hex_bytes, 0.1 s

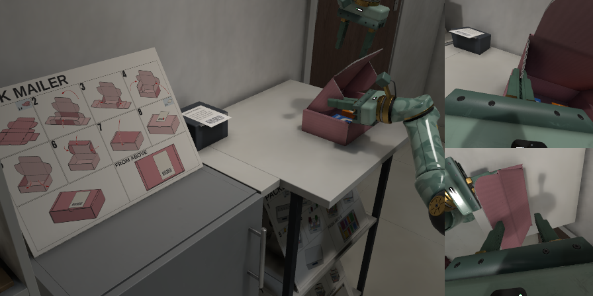R 333 319 1103, -13 98 12, -73 -18 67, 60. L 285 438 1031, -79 12 60, 60 -6 80, 2. Base. Camera 542, 0 49 87, 100 1 0

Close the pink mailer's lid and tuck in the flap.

7FD7D18668358048047D7800800800800800800FFF800800800
